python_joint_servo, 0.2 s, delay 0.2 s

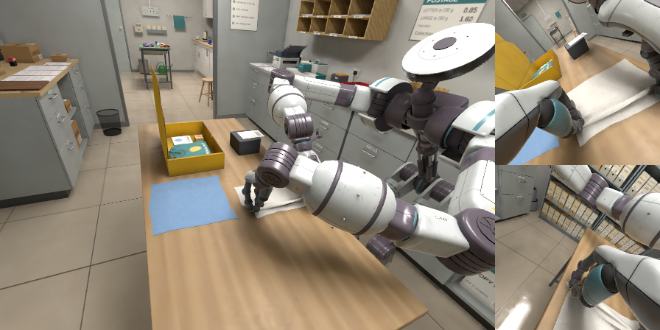R joints 132 38 -99 112 106 -49 -22, 636 46 23, 0 -1 -100, 0 100 -1, 0, tips 24 54 151, 36 67 153, 6 65 152. L joints 111 30 -67 78 100 -76 -45, 833 26 25, 0 1 -100, -1 100 1, 0, tips 20 -52 153, 30 -62 155, 3 -61 153. Torso joints 288. Base. Camera 1122 535 525, -37 -77 -52, -92 39 7
right.servo_j([2.309, 0.662, -1.730, 1.950, 1.847, -0.848, -0.388])
right.gripper.move(0.000)
right.move_thumb(0.024, 0.054, 0.151)
right.move_index(0.036, 0.067, 0.153)
right.move_middle(0.006, 0.065, 0.152)
left.servo_j([1.945, 0.516, -1.169, 1.368, 1.742, -1.331, -0.791])
left.gripper.move(0.000)
left.move_thumb(0.020, -0.052, 0.153)
left.move_index(0.030, -0.062, 0.155)
left.move_middle(0.003, -0.061, 0.153)
torso.move(0.288)
base.move(0.000, 0.000, 0.000)

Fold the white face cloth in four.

right.servo_j([2.308, 0.660, -1.731, 1.949, 1.845, -0.847, -0.386])
right.gripper.move(0.008)
right.move_thumb(0.022, 0.043, 0.153)
right.move_index(0.029, 0.072, 0.155)
right.move_middle(0.006, 0.073, 0.155)
left.servo_j([1.943, 0.517, -1.170, 1.369, 1.740, -1.329, -0.792])
left.gripper.move(0.008)
left.move_thumb(0.021, -0.043, 0.153)
left.move_index(0.030, -0.074, 0.155)
left.move_middle(0.005, -0.073, 0.154)
